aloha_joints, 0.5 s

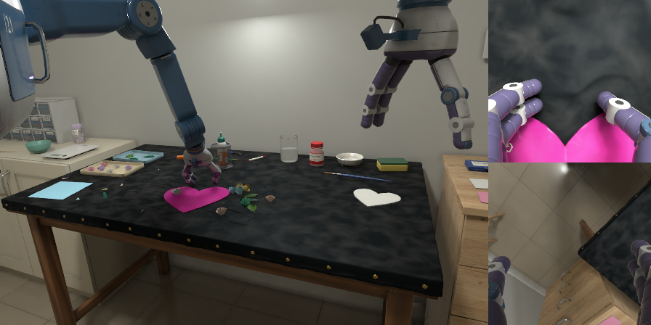R joints 129 0 66 0 -62 -90, 660 -225 321, 0 0 -100, 0 100 0, 126, tips 0 -75 146, 12 74 147, -12 74 147. L joints 102 29 85 -113 -22 -132, 535 506 23, 21 41 -89, 85 -53 -5, 60, tips 0 39 146, 12 -38 147, -12 -38 147. Torso joints 793. Camera 288 -565 425, 33 89 -30, 93 -36 -5
[1.785, 0.507, 1.485, -1.973, -0.387, -2.304, 0.48, 0.000, 0.039, 0.146, 0.012, -0.038, 0.147, -0.012, -0.038, 0.147, 2.255, 0.000, 1.157, 0.000, -1.082, -1.572, 1.00, 0.000, -0.075, 0.146, 0.012, 0.074, 0.147, -0.012, 0.074, 0.147, 0.793]

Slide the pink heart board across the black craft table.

[1.791, 0.483, 1.564, -1.994, -0.451, -2.134, 0.48, 0.000, 0.039, 0.146, 0.012, -0.038, 0.147, -0.012, -0.038, 0.147, 2.254, 0.000, 1.154, 0.000, -1.084, -1.571, 1.00, 0.000, -0.075, 0.146, 0.012, 0.074, 0.147, -0.012, 0.074, 0.147, 0.793]
